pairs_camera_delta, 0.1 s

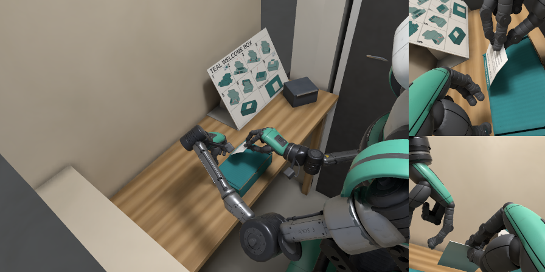R 154 30 1018, -65 19 73, -43 -89 -15, 0, tips 14 39 124, 23 48 125, 6 52 125, -10 43 56, -22 42 51. L 52 75 1034, 13 70 70, -43 68 -60, 33, tips 15 -23 124, 24 -70 125, 7 -71 125, -10 -40 66, -21 -40 60. Base. Camera 910, -13 -70 -70

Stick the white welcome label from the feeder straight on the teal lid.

R: position x=+2 y=+3 z=+5 rotation rx=-0.1 ry=-0.2 rz=-0.2 grip=+1 thumb thumb_x=+3 thumb_y=+14 thumb_z=-5 index index_x=-1 index_y=-2 index_z=-1 middle middle_x=+0 middle_y=-4 middle_z=-2 ring ring_x=+0 ring_y=+0 ring_z=+0 little little_x=+1 little_y=-1 little_z=+0 | L: position x=+0 y=+0 z=+0 grip=+1 thumb thumb_x=+0 thumb_y=+0 thumb_z=+0 index index_x=+0 index_y=-1 index_z=+0 middle middle_x=+0 middle_y=+0 middle_z=+0 little little_x=+0 little_y=+0 little_z=+0
